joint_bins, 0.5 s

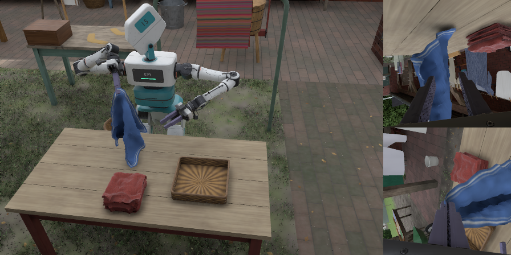R joints 114 26 -67 93 74 -86 -30, 568 -35 1227, 75 30 -59, -62 0 -78, 2. L joints 49 85 -59 127 119 -14 -39, 481 172 970, 60 -74 -29, 77 63 -2, 45. Torso joints 276. Base. Camera 1974 600 2106, -79 -14 -60, -15 99 -3

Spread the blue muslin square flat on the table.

128 128 128 128 128 128 128 1 87 86 161 78 223 66 1 84 128 128 128 128
